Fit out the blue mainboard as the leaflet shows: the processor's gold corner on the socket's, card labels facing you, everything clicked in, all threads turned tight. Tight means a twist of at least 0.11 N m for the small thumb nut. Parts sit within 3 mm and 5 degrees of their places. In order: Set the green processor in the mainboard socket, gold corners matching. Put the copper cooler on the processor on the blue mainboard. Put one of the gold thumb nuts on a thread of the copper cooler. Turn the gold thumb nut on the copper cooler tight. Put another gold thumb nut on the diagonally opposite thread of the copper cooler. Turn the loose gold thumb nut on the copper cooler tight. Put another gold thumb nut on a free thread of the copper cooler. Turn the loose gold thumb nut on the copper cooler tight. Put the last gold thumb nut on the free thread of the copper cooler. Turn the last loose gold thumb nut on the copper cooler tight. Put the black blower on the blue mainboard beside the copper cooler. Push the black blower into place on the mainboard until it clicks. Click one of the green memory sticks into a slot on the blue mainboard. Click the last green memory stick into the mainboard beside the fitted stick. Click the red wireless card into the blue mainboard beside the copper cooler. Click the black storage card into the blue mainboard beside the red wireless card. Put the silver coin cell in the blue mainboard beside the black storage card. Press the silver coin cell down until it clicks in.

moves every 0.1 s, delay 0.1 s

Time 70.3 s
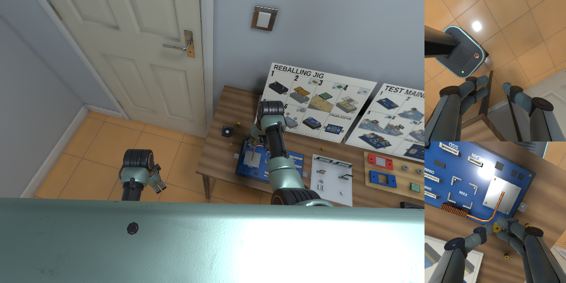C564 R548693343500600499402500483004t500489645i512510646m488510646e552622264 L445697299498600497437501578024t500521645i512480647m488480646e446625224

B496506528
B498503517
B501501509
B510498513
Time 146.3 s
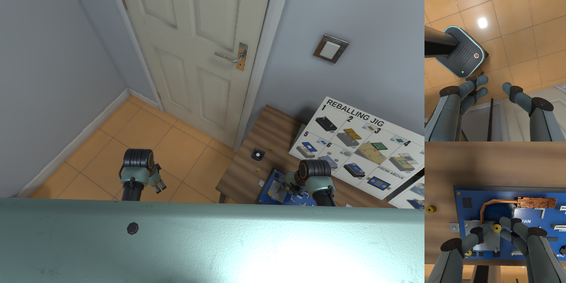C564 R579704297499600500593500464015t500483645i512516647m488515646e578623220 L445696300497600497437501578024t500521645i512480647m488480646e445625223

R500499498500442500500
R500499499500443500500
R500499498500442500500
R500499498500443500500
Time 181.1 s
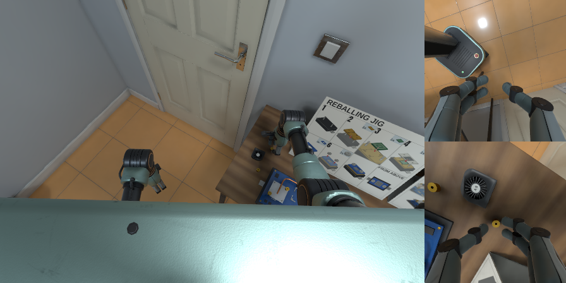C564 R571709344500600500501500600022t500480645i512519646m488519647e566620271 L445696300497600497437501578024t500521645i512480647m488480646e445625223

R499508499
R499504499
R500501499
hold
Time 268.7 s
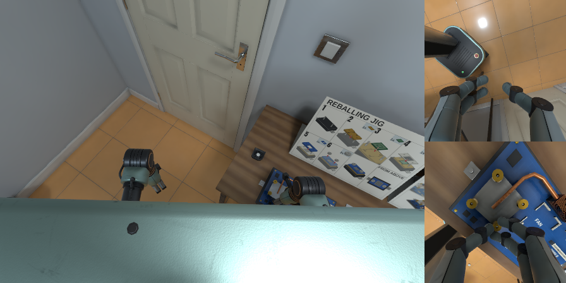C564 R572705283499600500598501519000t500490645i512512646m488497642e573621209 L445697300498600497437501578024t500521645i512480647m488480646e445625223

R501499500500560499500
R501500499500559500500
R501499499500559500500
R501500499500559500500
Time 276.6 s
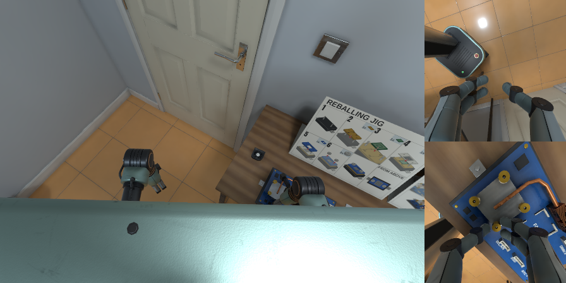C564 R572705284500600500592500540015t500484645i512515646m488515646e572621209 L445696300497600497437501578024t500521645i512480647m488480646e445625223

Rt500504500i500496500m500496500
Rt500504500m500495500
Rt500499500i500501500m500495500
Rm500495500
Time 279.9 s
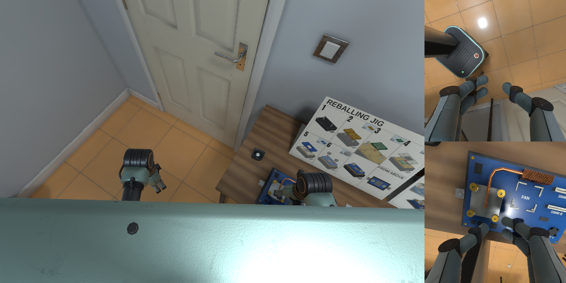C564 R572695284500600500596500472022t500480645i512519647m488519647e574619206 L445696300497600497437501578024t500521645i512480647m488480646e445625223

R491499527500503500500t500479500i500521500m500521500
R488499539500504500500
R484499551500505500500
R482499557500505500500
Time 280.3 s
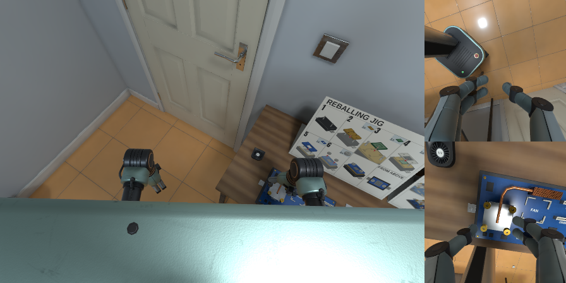C564 R568695297500600500595500467062t500459646i512539647m488539647e569624216 L445696300497600497437501578024t500521645i512480647m488480646e445625224

R481499559500506500500
R482500557500506500500
R484503553500505500500
R485506547501505500500
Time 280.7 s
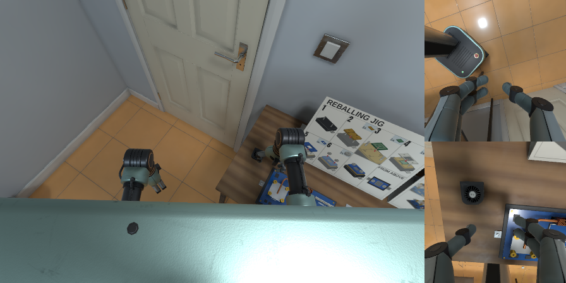C564 R560696322500600499591500459065t500458645i512541647m488541647e559627240 L445696300497600497437501578024t500521645i512480647m488480646e445625223

R488510535501504500500
R492512525501503499500
R495511516501502500500
R497507508501502500500
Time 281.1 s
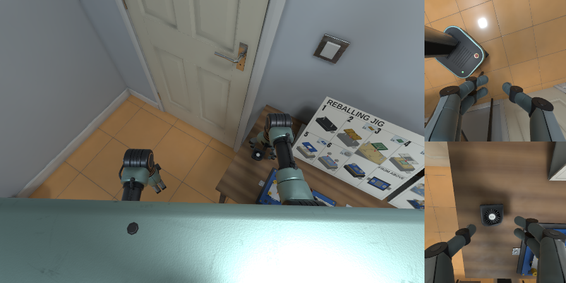C564 R555701337500600499589500454066t500458645i512541647m488541647e556624258 L445696299497600497437501578024t500521645i512480647m488480646e445625223

hold
R500500500
hold
hold
R500499499
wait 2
R500503499
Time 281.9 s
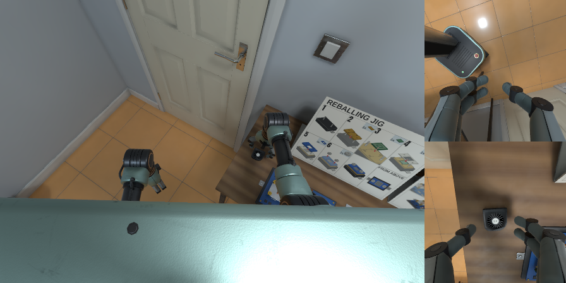C564 R555702338500600500588500453066t500458645i512541647m488541647e555623261 L445696300497600497437501578024t500521645i512480647m488480646e445625223

R500508500
R501513500
R501516501500499501500
R500516500
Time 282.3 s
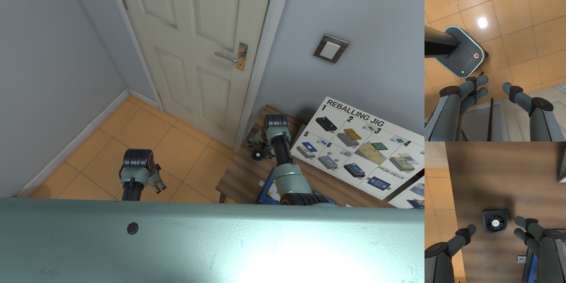C564 R555706339500600500588500453066t500458645i512541647m488541647e556623263 L445696300497600497437501578024t500521645i512480647m488480646e445625223

R500512499500500500500
R500508499
R500504499
R500501499
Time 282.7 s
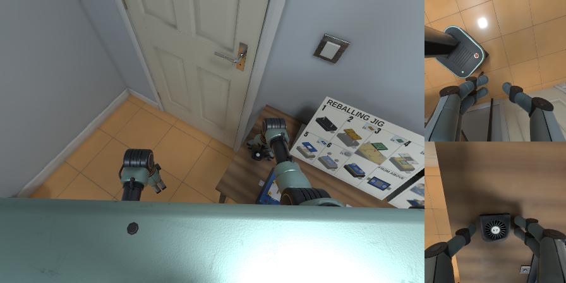C564 R555712339500600499589500454066t500458645i512541647m488541647e556622265 L445696299497600497437501578024t500521645i512480647m488480646e445625223

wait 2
Rt500504500i500496500m500496500
Rt500505500i500495500m500495500
Rt500505500i500495500m500495500
Rt500505500i500495500m500495500
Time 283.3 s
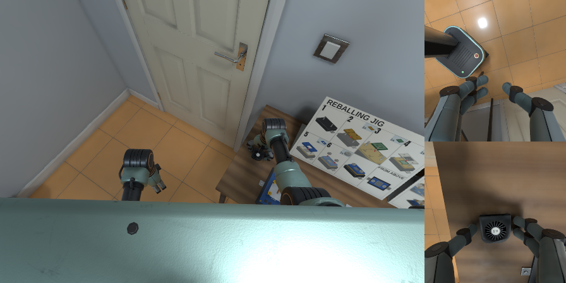C564 R555712339500600500589500454060t500461645i512538647m488538647e556622266 L445696299497600497437501578024t500521645i512480647m488480646e445625223

Rt500505500i500495500m500495500
Rt500505500i500495500m500495500
Rt500501500i500499500m500495500
Rt500504499i500497499m500497499
Rt500508498i500494499m500495499
Rt500513497i500491498m500492498
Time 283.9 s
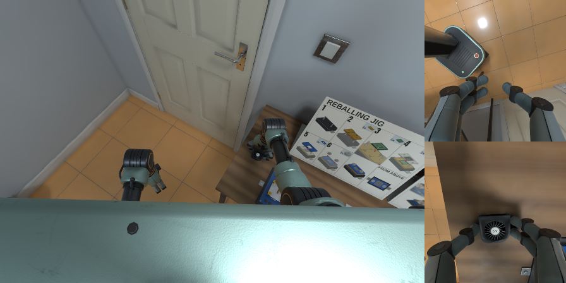C564 R555712339500600500589500454051t500465646i512533647m488533647e556622266 L445696300497600497437501578024t500521645i512480647m488480646e445625223

Rt500512498
R500496499m500491499
R500491499i500491499
R500482499
R500473499
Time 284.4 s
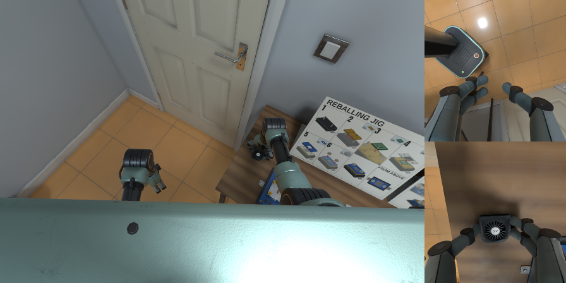C564 R555711339500600500589500454049t500466645i512533646m488532647e556622265 L445696299497600497437501578024t500521645i512480647m488480646e445625223

R500468499
R499466499
R499471499
R500480499
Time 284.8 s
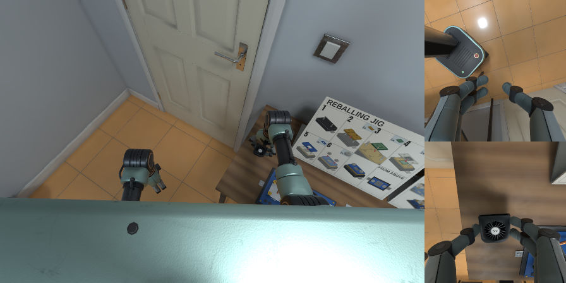C564 R555698339500600500589500454049t500466645i512532647m488532647e555624261 L445696300497600497437501578024t500521645i512480647m488480646e445625223

R501489499
hold
hold
hold
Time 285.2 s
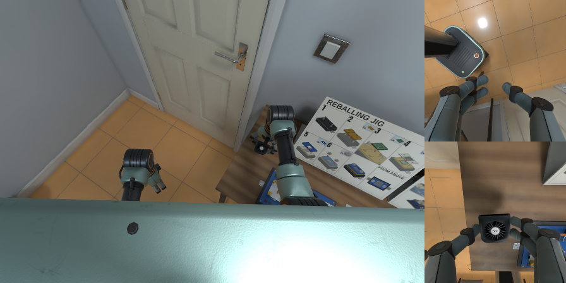C564 R555693339500600500589500454049t500466645i512532647m488532647e555624260 L445696300497600497437501578024t500521645i512480647m488480646e445625223

hold
R504499494
R509499487
R518500476500501500500
R527501465500502500500
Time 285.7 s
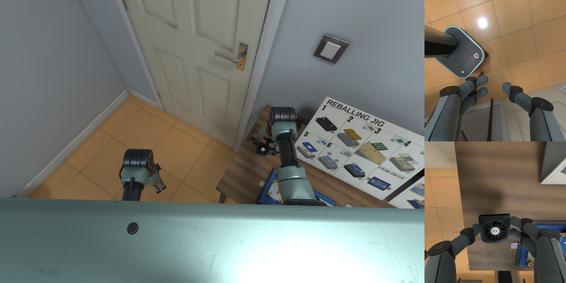C564 R557693336500600500589500454049t500466645i512532647m488532647e557625257 L445697299497600497437501578024t500521645i512480647m488480646e445625223

R535502456500502501500
R538502451500502501500
R540503448500502501500
R540503448500502500500
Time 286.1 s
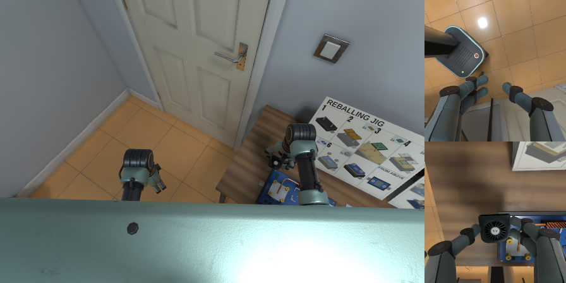C564 R571694319499600500587501451049t500466645i512532647m488532647e569627240 L445696300497600497437501578024t500521645i512480647m488480646e445625223

R538504452500502500500
R535505454500502501500
R529508462
R522510471500501500500
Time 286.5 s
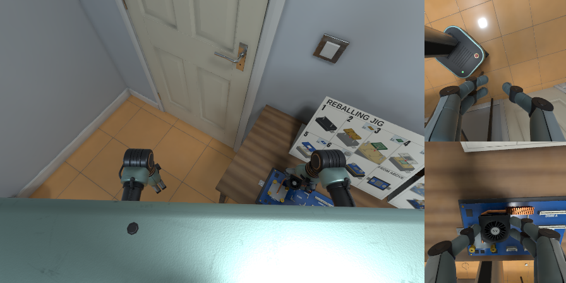C564 R587696299498600500586501449049t500466645i512532647m488532647e589620221 L445696300497600497437501578024t500521645i512480647m488480646e445625223

R514509482500501500500
R507506490
R502503496
hold
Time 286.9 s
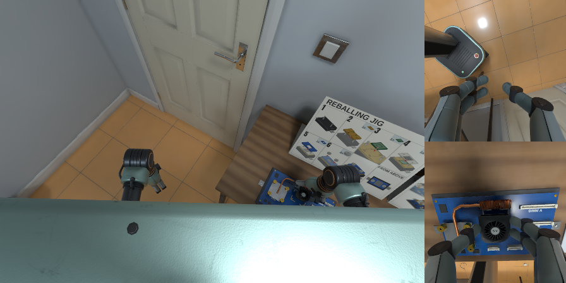C564 R594700290498600500585502448049t500466645i512532647m488532647e597615215 L445696300497600497437501578024t500521645i512480647m488480646e445625224

hold
hold
hold
R499503499
R499507499499500500500
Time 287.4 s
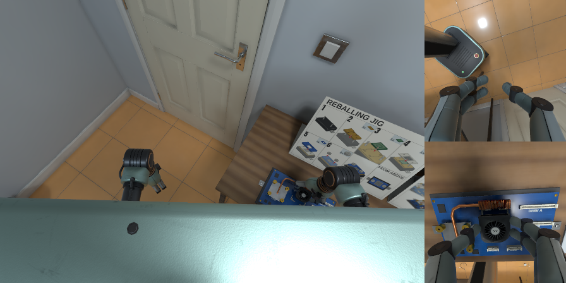C564 R594700290498600500585502448049t500466645i512532647m488532647e596615215 L445696300497600497437501578024t500521645i512480647m488480646e445625223

R499510500
R499512500499500499500
R500512499
R500510499
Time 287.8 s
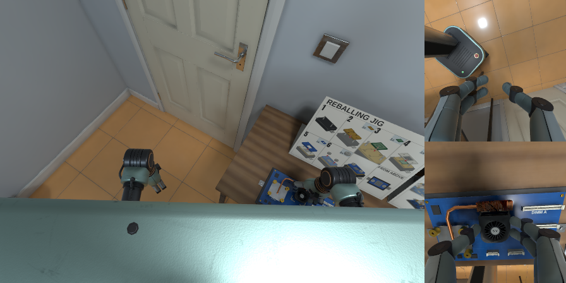C564 R594704290498600499585501448049t500466645i512532647m488532647e594617217 L445696300497600497437501578024t500521645i512480647m488480646e445625223

R500506499
R499504499
hold
hold
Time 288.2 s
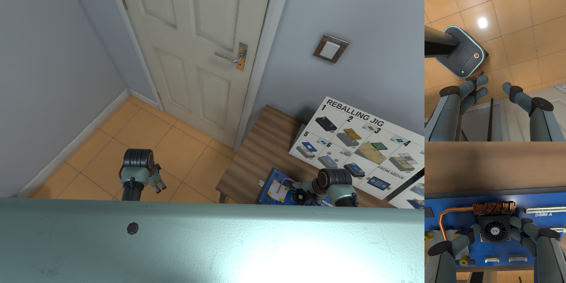C564 R594708290499600499585500448049t500466645i512532647m488532647e592618218 L445696300497600497437501578024t500521645i512480647m488480646e445625223

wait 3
Rt500506499i500496499m500496499
Rt500499500i500499500m500499500
R500499500t500498500i500501500m500501500
Rt500497500i500503500m500503500
Rt500497500i500504500m500504500
hold
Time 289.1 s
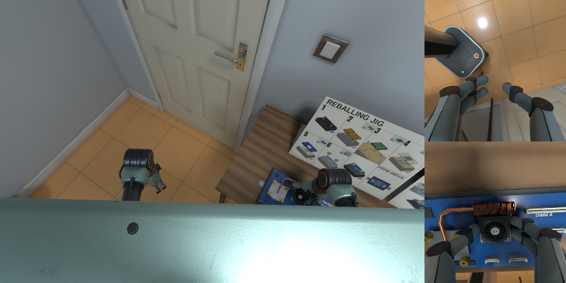C564 R594708290499600499585500448054t500463645i512535647m488534647e592618218 L445696300497600497437501578024t500521645i512480647m488480646e445625223

Rm500503500
hold
R498497498499500499500i500501500m500501500
R496492495499500496500
R496490495500500496500t500508500i500491500m500491500
